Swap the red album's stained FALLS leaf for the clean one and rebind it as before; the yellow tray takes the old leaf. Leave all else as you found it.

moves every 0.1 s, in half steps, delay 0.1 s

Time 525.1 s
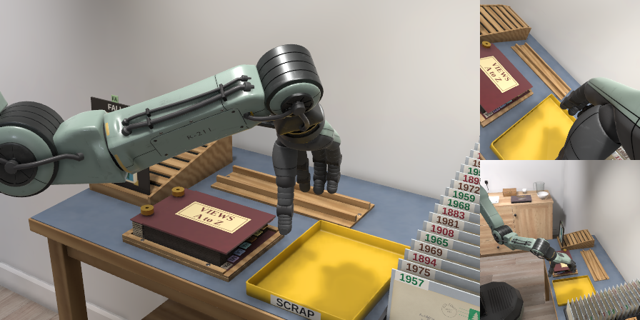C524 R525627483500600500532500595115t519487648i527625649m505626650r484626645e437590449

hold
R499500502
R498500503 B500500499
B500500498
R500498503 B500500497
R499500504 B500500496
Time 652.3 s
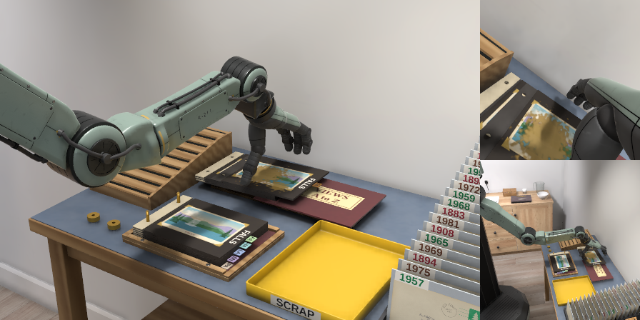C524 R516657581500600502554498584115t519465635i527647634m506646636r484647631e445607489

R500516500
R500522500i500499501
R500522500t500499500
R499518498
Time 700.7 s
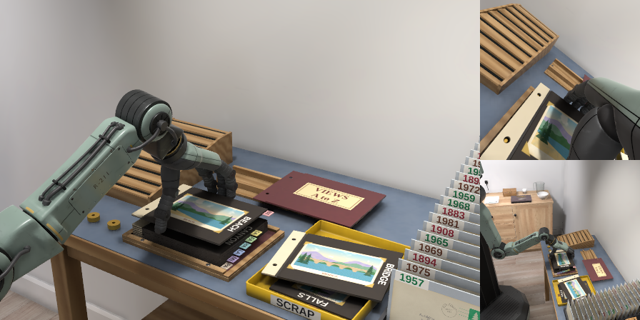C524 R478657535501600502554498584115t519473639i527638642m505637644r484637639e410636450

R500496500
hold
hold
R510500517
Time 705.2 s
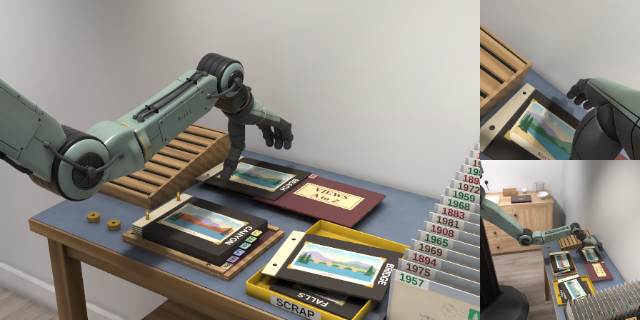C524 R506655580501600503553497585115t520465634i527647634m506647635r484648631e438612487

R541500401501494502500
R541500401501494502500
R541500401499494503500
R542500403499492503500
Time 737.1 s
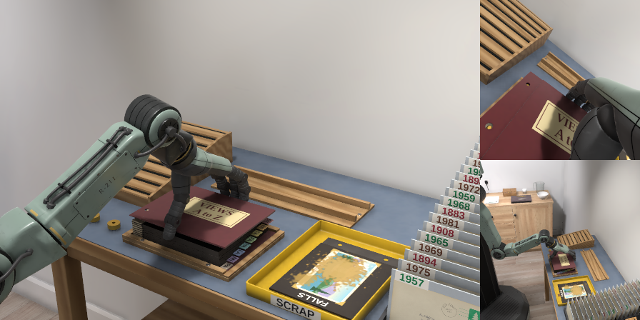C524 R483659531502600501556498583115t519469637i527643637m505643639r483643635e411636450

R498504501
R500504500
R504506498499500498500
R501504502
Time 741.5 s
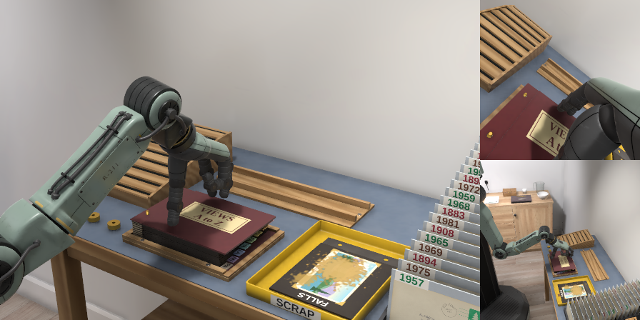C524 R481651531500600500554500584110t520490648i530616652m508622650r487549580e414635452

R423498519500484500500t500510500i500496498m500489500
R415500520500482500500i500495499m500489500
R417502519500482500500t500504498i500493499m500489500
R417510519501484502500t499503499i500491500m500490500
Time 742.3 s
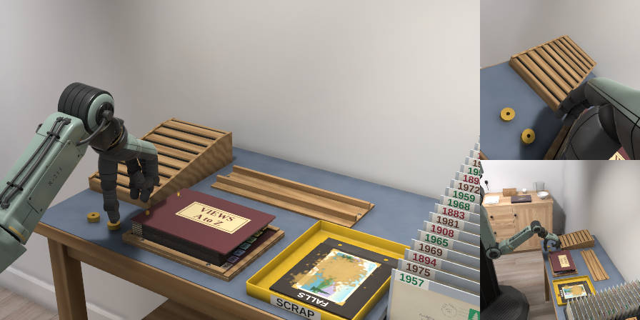C524 R445657539500600500534500594063t520511649i530595650m508593650r486548580e400638443

R465518509t500510500i500489500m500495500
R482508504500498500500t500510500i500495500m500495500
Rt500510500i500496500
R500500500t500501500
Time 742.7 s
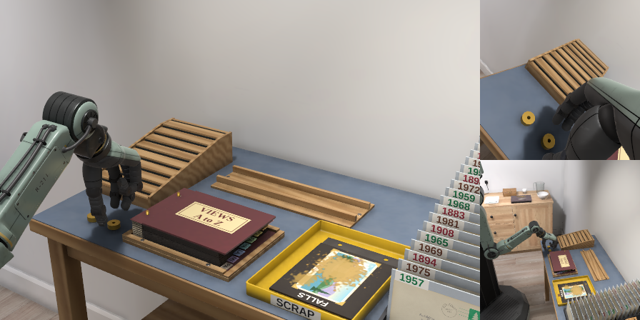C524 R440659540500600500532500595042t519524649i530585650m508585650r486548580e398638441

Rt500505499i500495499m500495499r500500498
R500502500t500502500i501500500m500499500r500500501
R500510500t500502500i501500500m500499500r500500501
R500518500t500507499i500498500m500498499r500500499
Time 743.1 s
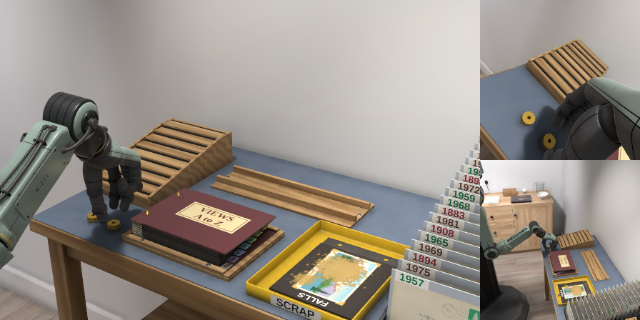C524 R440660540500600500532500595037t520527649i531583650m508583650r486548580e398638441

R500524500t500502500i500501500m500501500r500500499
R500524500r500500501
R500522500r500500501
R500516500
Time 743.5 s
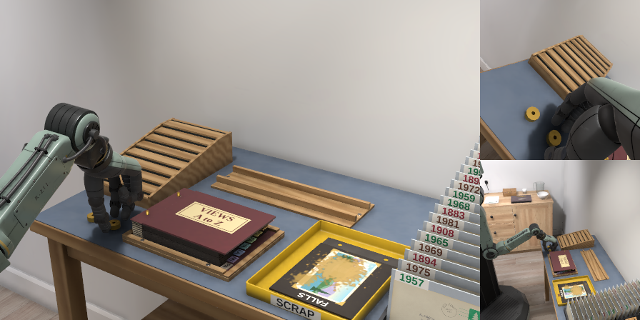C524 R440665540500600500532500595035t519529649i531583650m508583650r486548580e397638439

R500510500
hold
hold
Rt500504500i500497500m500497500
Rt500507500i500493500m500493500
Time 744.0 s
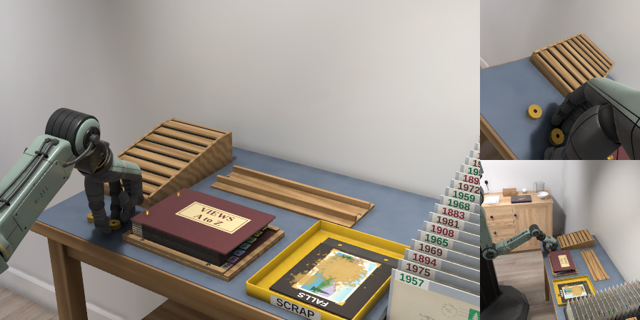C524 R440666540500600500532500595036t519529649i531584650m508583650r486548580e397638439

Rt500511500i500490500m500491500
Rt500502500i500499500m501500500
Rt501507498i499498499m500498499r500500499
Rt501512496i499495498m500494498r500500496
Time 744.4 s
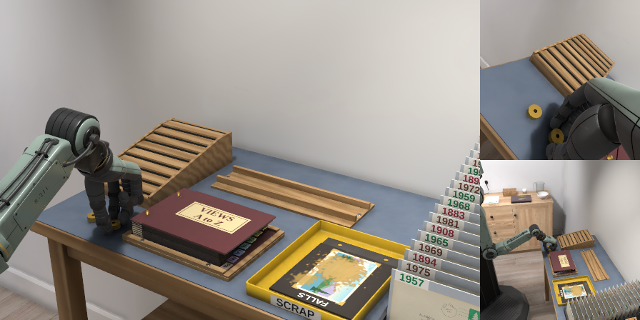C524 R440666540500600500532500595022t519535649i531576650m508576650r486548580e397638439

Rt501516496i499491498m499491498
Rr500500496
Rm500495498r500500497
Rm500495498r500500497
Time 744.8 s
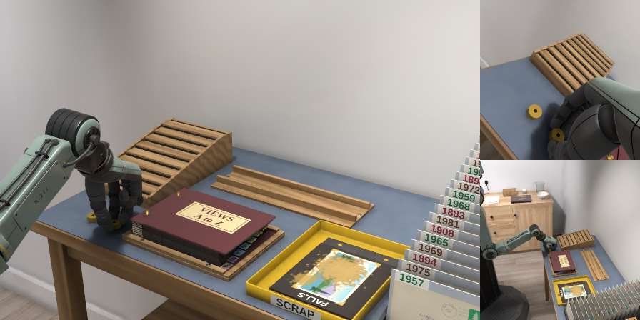C524 R440666540500600500532500595015t520540648i531574649m508574649r487549576e397638439

Rt501512497i499493498r500501497
Rr500501497
hold
Rr500501497
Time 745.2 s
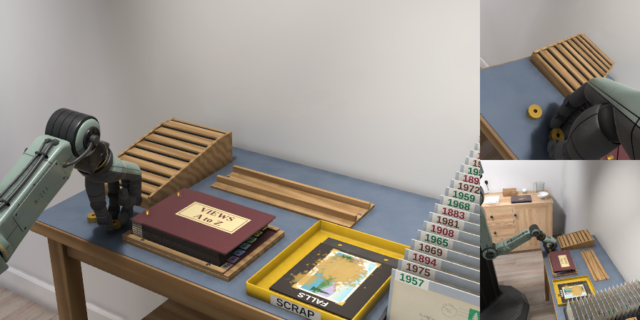C524 R440666540500600500532500595014t520541648i531574649m508574649r486549572e397638439

R502498499
R502494499
R500490500r500501498
R498486501
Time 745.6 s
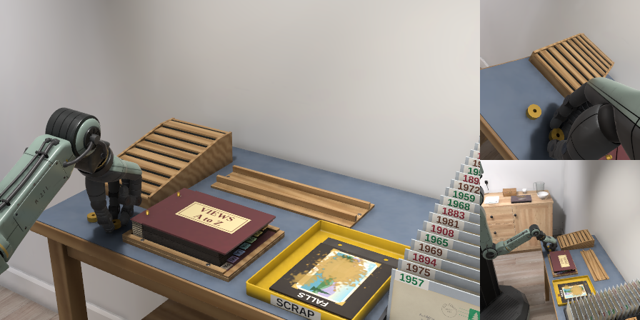C524 R441666540500600500532500595014t520541648i531574649m508574649r486550569e397638439

R500488500
R500494500
hold
hold
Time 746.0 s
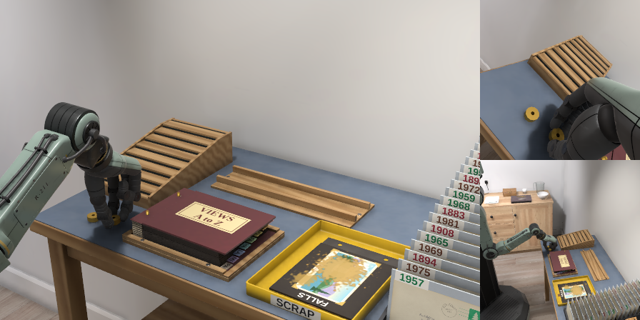C524 R440664540500600500532500595014t520541648i531574649m508574649r486551567e397638440

hold
R504480498
R509462496
R515450495
R521450493
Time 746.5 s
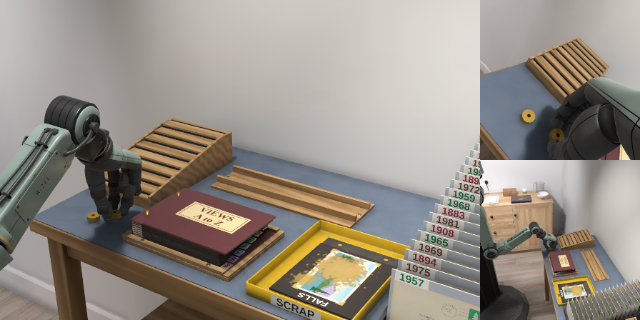C524 R441660540500600501532499595014t520541648i531574649m508574649r486551567e398638441

R534462487
R545478482
R556490479
R560498478
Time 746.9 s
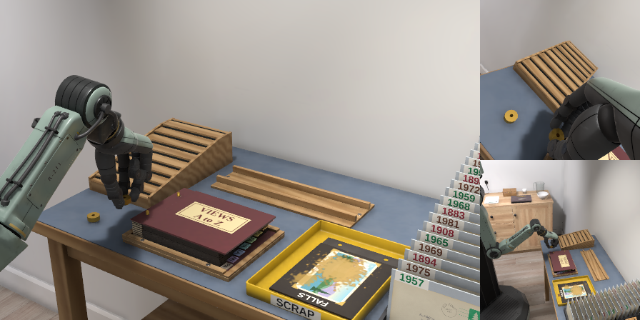C524 R448651537500600500532500595014t520541648i531574649m508574649r486551567e402637445

R545504482
R525504491
R509504496
hold
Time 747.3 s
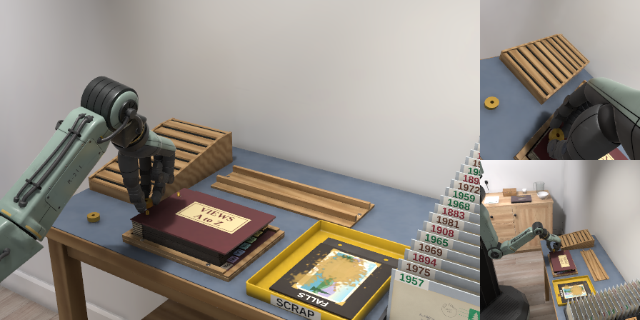C524 R458652534500600500532500595014t520541648i531574649m508574649r486551567e405637447

hold
hold
R498502501
R497506499
R499508498
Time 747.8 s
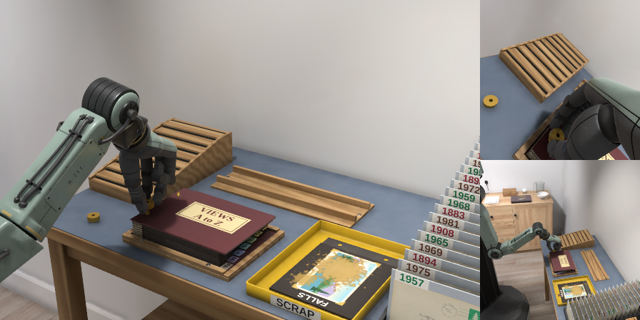C524 R458652534500600500532500595014t520541648i531574649m508574649r486551567e405637446

R500506500
R500504500500508500500
R502502499500516500500
R500502500502520499500
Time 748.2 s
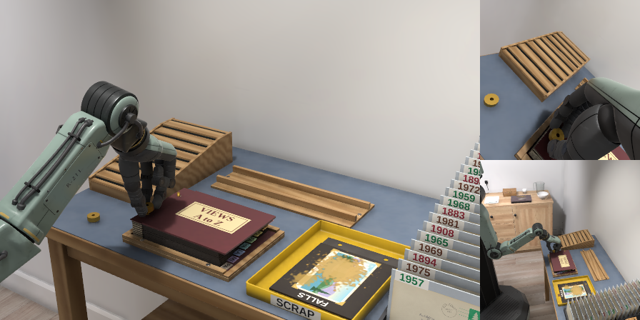C524 R458654533500600500534500594014t520541648i531574649m508574649r486551567e404637445

R499500503502522499500
R498502501500524500500
R497502499500528500500
R498502501500538500500
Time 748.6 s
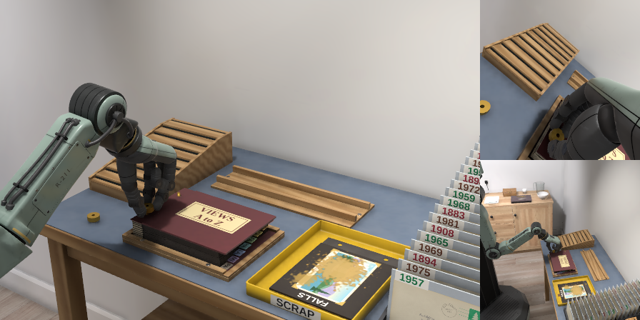C524 R458654533500600501549499587014t519540648i531574649m508574649r486551567e402637444

R498502501500550500500
R498502501500556500500t503512496i498493498
R499502503498554501500
R501502502498534501500
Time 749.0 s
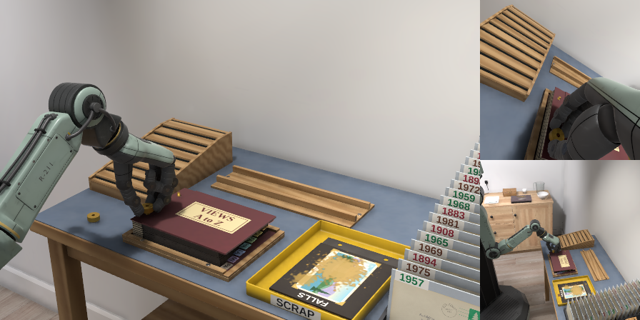C524 R458654534500600501577499564014t519541648i531574649m508574649r486551567e400637444

hold
hold
Rt502510497i499495498m500497499
Rt501503499i500498499m500499499
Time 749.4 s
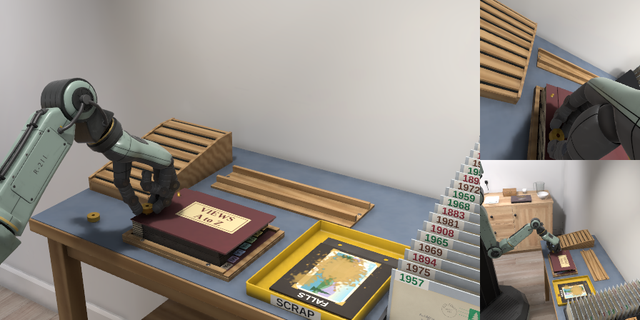C524 R458654534500600501585500552014t519540648i531574649m508573649r486551567e400637446

Rt500499500i500501500m500501500
R497500499
R478500486t500499500i500501500m500501500
R462502469t500499500i500501500m500501500
R486502445t500497500i499500499m500500499
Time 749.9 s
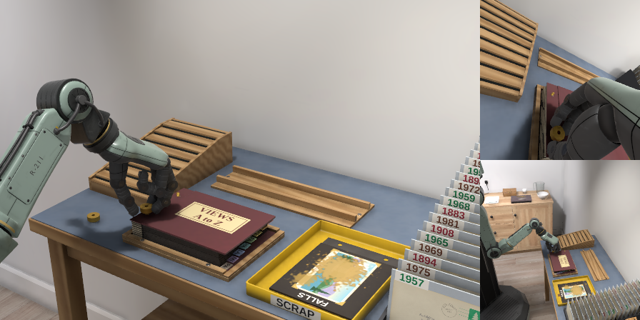C524 R456654532500600501585499552024t519539648i532582651m507581651r486551567e399637445

R521504438t500493500i497496498m500498497r500499504
R549506496t500492500m501503499r500497507
R556502572t500493501i497490498r500498509
R524500599i500499500m501503501r500499507
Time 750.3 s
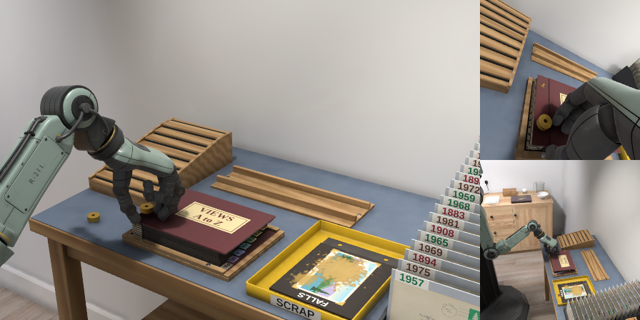C524 R461654529500600501585500552032t519531648i530582649m508582649r487549572e398638441

R474500579i501502501r500500505
R442496506t510508500
R439498431t511514499r500500502
R478500400t503504500
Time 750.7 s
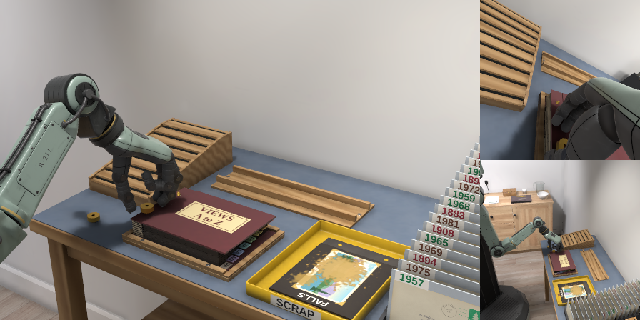C524 R456654537500600500585500552037t519527649i531583650m509584649r486549579e402637450

R525500417t499500500
R551504486i497489498m499495499
R557502569i498488498
R526500598i499497499
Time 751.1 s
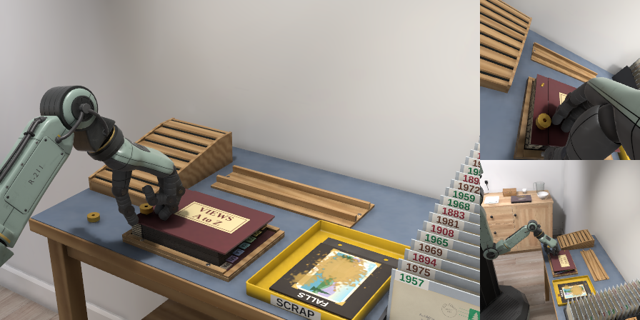C524 R461654528500600501585500552036t520529649i531584650m508584650r486549580e398638441

R479500581i500501500
R445498514t509506500
R437498436t512515500m501501501
R471500401t503505499
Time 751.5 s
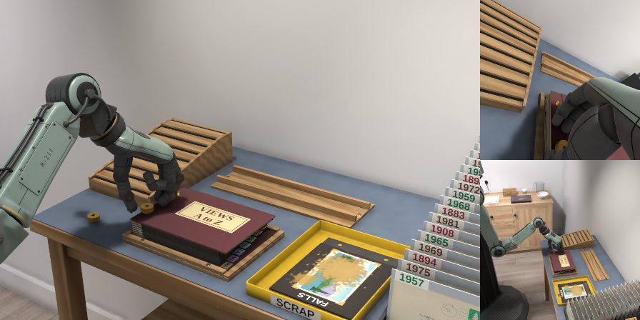C524 R456654537500600500585500552038t519527649i530583650m508583650r486549580e402637451

R518500413t500501500m500497499
R549504478i497489499m500494498
R560502561t499499500i498486498m500499499
R532500597i500497500
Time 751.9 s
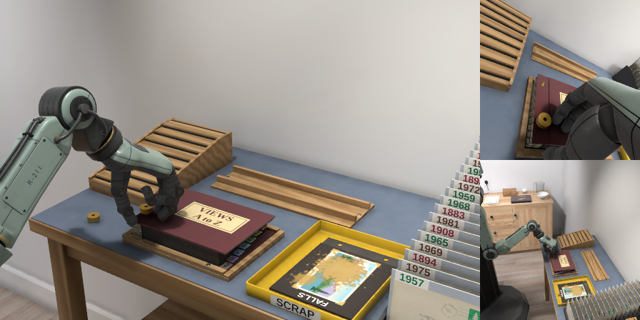C524 R463654531500600501585500552035t520529649i530583650m508583650r486549580e401637445

R482500587
R445498520i500502500
R435498443t513515500i500501500
R468500403t504506499
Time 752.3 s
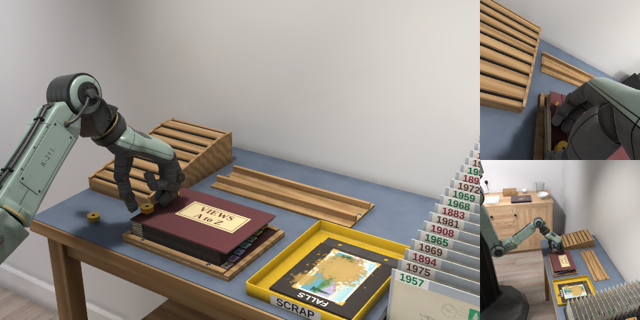C524 R456654538500600500585500552038t519527649i531583650m508584649r486549580e402636451

R515500410t500501500
R548504470m499493499
R559502555i498486498m500498500
R535500598t499499500i500497499
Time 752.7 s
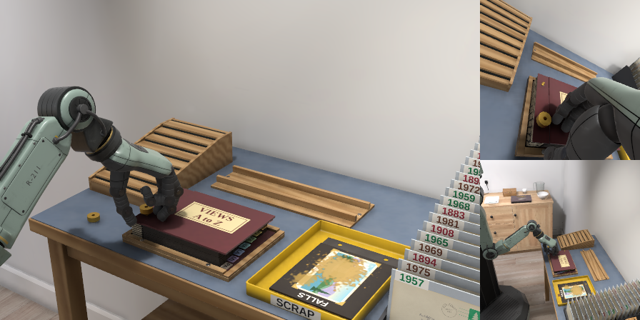C524 R462654530500600501585500552035t520529649i531583650m508583650r486549580e401637445

R488502591i500500501m500501500
R449498529t506504500i500501501
R433496449t513515500
R462500403
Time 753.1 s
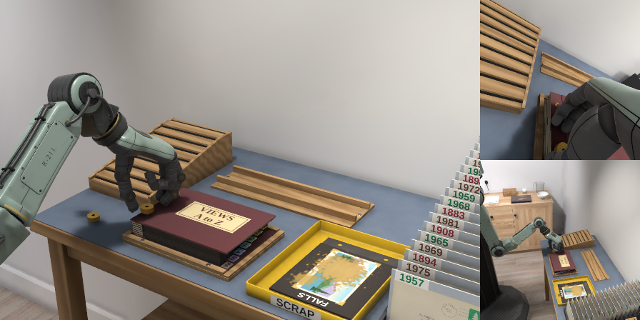C524 R457654538500600500585500552039t518526649i531583650m508584650r486549580e402636451

R512500407t501502500
R547504464t499499500m500492498
R560504546i497485498m500498500
R539500594i499496499
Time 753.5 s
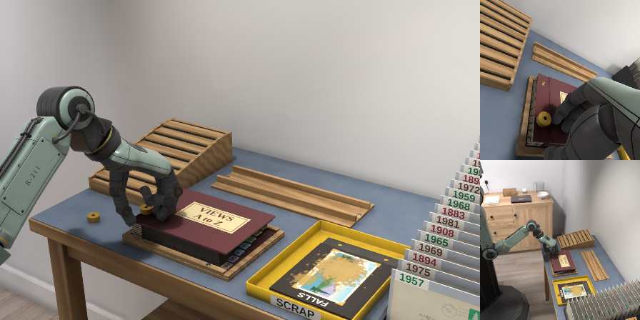C524 R460654527500600501585499552036t520529649i531584650m508583649r486549580e397638439

R491502594i500500499
R453500536i500501500
R435498457t512515500m500501500
R459500407i500501501
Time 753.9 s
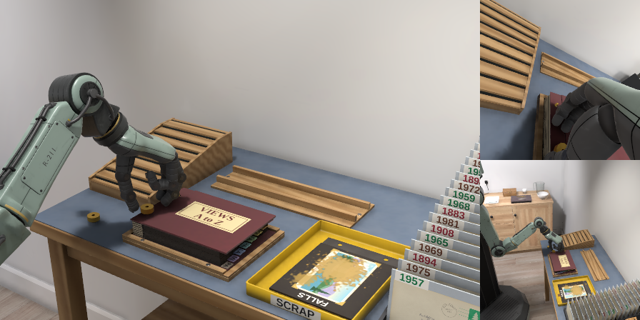C524 R455654536500600500585500552037t519527649i530583650m508584650r486549580e400637447

R506498405t501502500
R543504455t499499500m500493498
R559504540i498484498m500498500
R544500594i500495499
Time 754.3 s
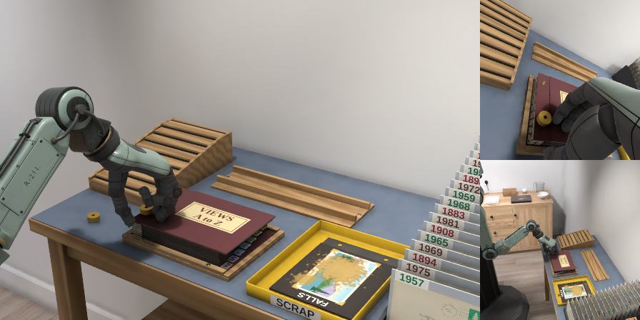C524 R462654529500600501585500552036t520529649i531584650m508584649r486549580e400638444

R496500596i500500499
R465500550i500502500
R469498485t513513500
R486500449t507511499
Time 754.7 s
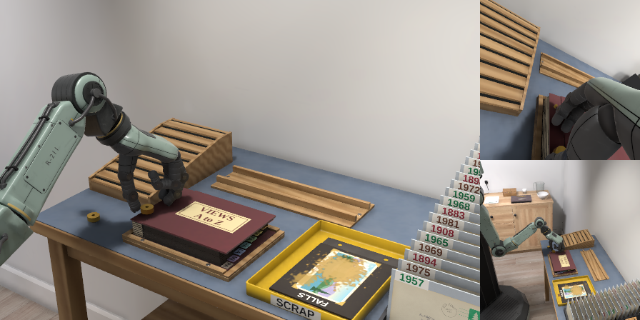C524 R459654540500600500585500553040t518525649i531584650m508583650r486549580e403636452

R495500463t501503500
Rt499500500
Rt498498500
hold
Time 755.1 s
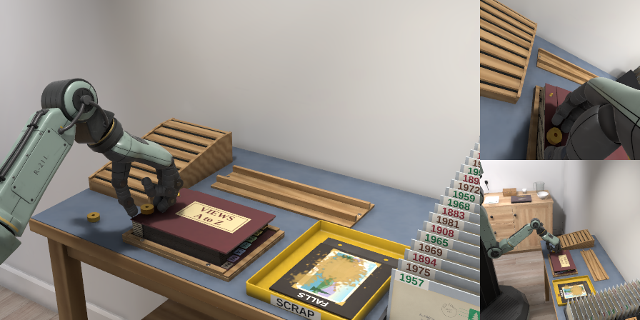C524 R458654534500600501585500552035t520529648i531584650m508583650r486549580e400637446

hold
R477500484500494500500
R462500469500490500500
R493500450500488500500
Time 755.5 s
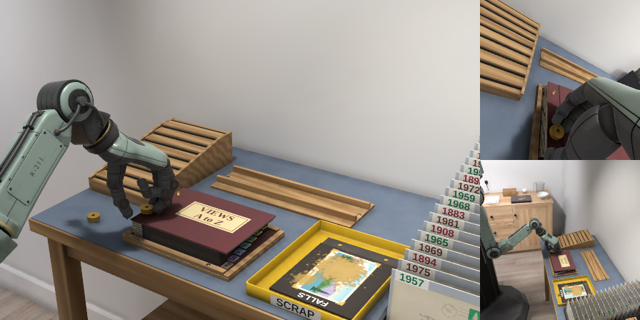C524 R454654531501600501583499555041t520529648i532591651m508587651r486549580e398638442

R531502447500488500500i499492499
R552502503498488501500i497485498
R550500578500488500500i498487498
R511500600500488500500i500497500
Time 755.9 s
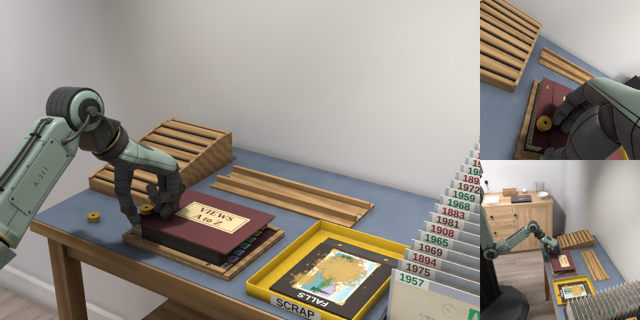C524 R462654530500600501578499562036t519528648i530583649m508584650r486549580e398638441

R463500573500488500500i500502501
R444498496502488499500t509509500
R455498419502488499500t508514499i500502500
R500500397503488501500t502504500
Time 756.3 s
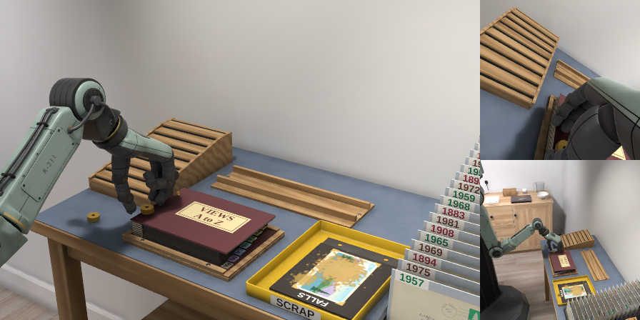C524 R455654537500600500572500569037t519527648i530583650m508583650r486549580e402637448

R545500428501488502500t500500501
R554506504496488502500m500494499
R536506587496488502500t499499500i498487499m500499500
R491500603497488499500i500497500
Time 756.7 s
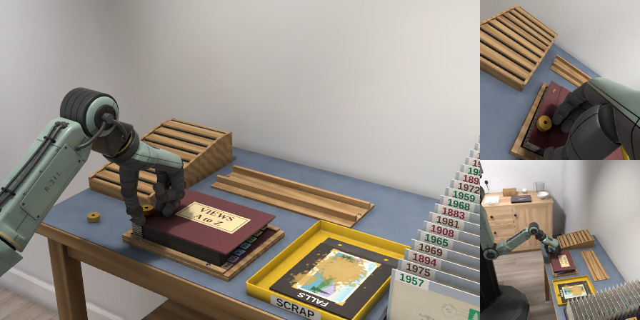C524 R463654530500600501565499576036t520529649i531584650m508583650r486549580e399638441

R450498566499488498500i500501500
R445498485502488499500t509510500i500502500m500501500
R472500412502488499500t507514499
R519502400503488501500t502503500
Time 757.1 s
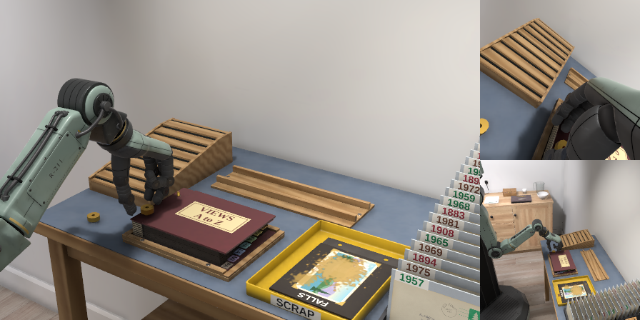C524 R455654536500600499557500582037t519528649i530584650m508584650r486549580e402637447

R558500437501488502500t500499500
R552504514496490502500t499498500i497489499m500494498
R521506591496490502500i498486499m500499500
R474500599500488500500i500496499
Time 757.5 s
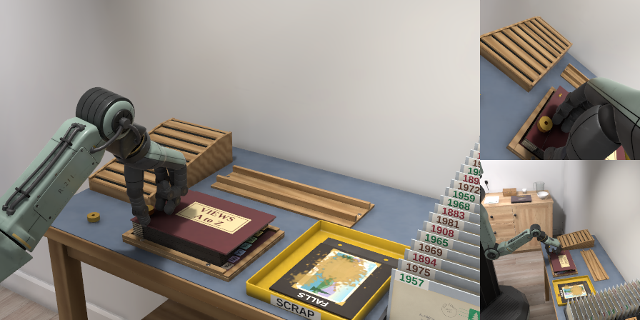C524 R463654535499600501548500587036t520529649i530583650m508583649r486549580e405637447

R438500554499488498500i500501500
R447498475502488499500t510510500
R486498410502488499500t510515500
R537502407501488502500t502504500
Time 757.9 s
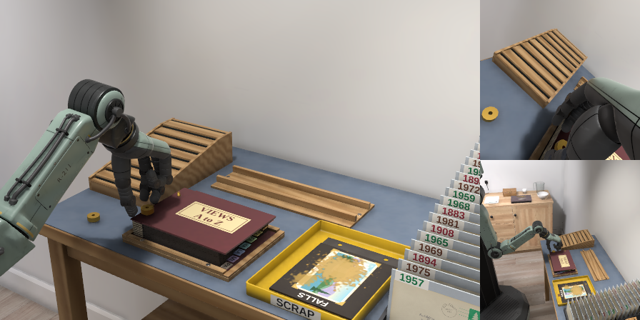C524 R455654535500600500541500591037t519528649i530583650m508584650r486549580e403637446

R570502450501488502500t499500500
R554506522498490501500t499498500i497492499m500491498
R505510592496490502500i498489499m500498499
R455500592497488499500t500499500i500497500
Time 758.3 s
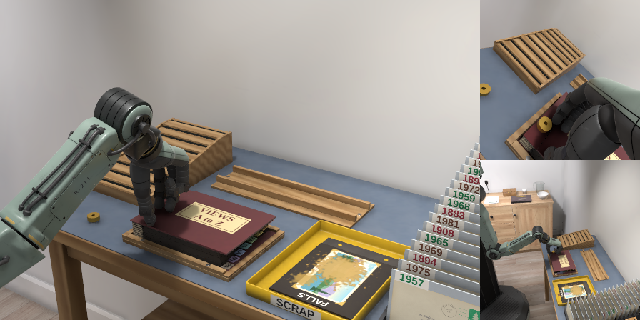C524 R464654532499600502532499595036t520529649i531584650m508583650r486549580e405637445

R426500541499488498500i500500499m500501500
R451498469502488499500t510508500i500501500
R501500410502490499500t514515500i500501500
R550502416501490502500t503505499
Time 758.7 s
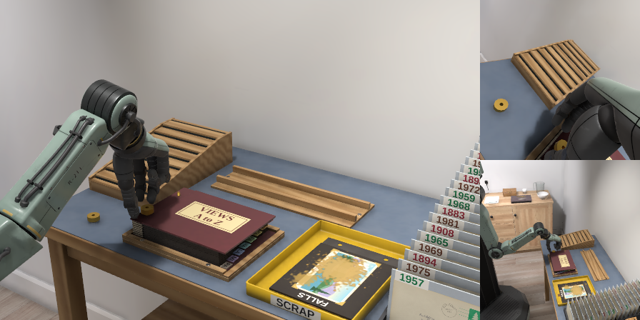C524 R456654532501600501521499598038t520528649i531583650m508586650r486549580e403637444

R578502459499488503500t499501500
R551506526496488502500t498499500m500493498
R493510588496490502500i497489499m500498500
R441500585497490499500t500499500i500498500
